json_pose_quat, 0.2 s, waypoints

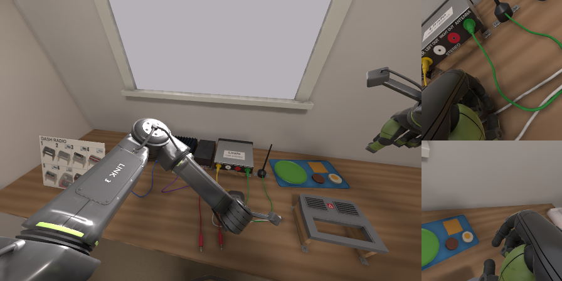R 462 -343 1033, 17 4 -99, 71 -70 9, 10, tips 17 29 107, 17 65 108, 6 43 74, -10 40 66, -22 39 59. L 386 -33 709, 1 -3 -100, -100 -3 0, 0, tips 18 -35 105, 19 -58 106, 6 -43 73, -10 -40 65, -21 -39 59. Base. Head 11 38. Camera 106 15 1270, 77 15 -61, 19 -98 0
{"right": {"position": [0.462, -0.343, 1.033], "rotation": [0.016, 0.917, 0.389, 0.084], "gripper": 0.010, "thumb": [0.017, 0.029, 0.107], "index": [0.017, 0.065, 0.108], "middle": [0.006, 0.043, 0.074], "ring": [-0.010, 0.040, 0.066], "little": [-0.022, 0.039, 0.059]}, "left": {"position": [0.386, -0.033, 0.709], "rotation": [0.007, 0.717, -0.697, 0.011], "gripper": 0.000, "thumb": [0.018, -0.035, 0.105], "index": [0.019, -0.058, 0.106], "middle": [0.006, -0.043, 0.073], "ring": [-0.010, -0.040, 0.065], "little": [-0.021, -0.039, 0.059]}, "base": [0.000, 0.000, 0.000], "head": [0.196, 0.661]}

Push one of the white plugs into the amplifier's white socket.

{"right": {"index": [0.017, 0.064, 0.108], "middle": [0.006, 0.043, 0.073], "little": [-0.021, 0.039, 0.059]}, "left": {"gripper": 0.005, "thumb": [0.017, -0.032, 0.106], "index": [0.018, -0.062, 0.108], "middle": [0.006, -0.043, 0.075], "ring": [-0.010, -0.040, 0.066], "little": [-0.021, -0.039, 0.060]}}
